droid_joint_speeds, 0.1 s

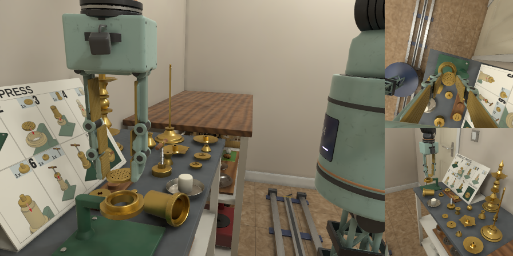R joints -37 44 117 -3 20 -57, 574 403 155, 1 -2 -100, 99 12 0, 47. Torso joints 216. Camera 361 801 344, 20 -94 -26, -98 -22 3

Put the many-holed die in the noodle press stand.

[-0.05, 0.09, 0.00, 0.03, -0.10, -0.04, 0.76, 0.000]
